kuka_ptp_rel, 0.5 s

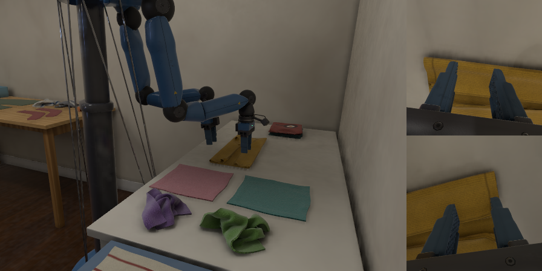R joints 4 4 98 -2 -100 -132, 467 -247 879, 3 -4 -100, -78 -62 0, 42. L joints -45 6 96 0 -93 -7, 380 -84 879, 10 -11 -99, 78 62 1, 43. Torso joints 767. Base. Camera -260 -1241 1287, 44 85 -28, 89 -45 2

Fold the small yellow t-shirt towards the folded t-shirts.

R: PTP_REL {A1 1.16, A2 -0.24, A3 -6.06, A4 0.13, A5 6.16, A6 -4.22}
L: PTP_REL {A1 -6.47, A2 6.78, A3 -15.22, A4 -0.75, A5 8.40, A6 9.74}
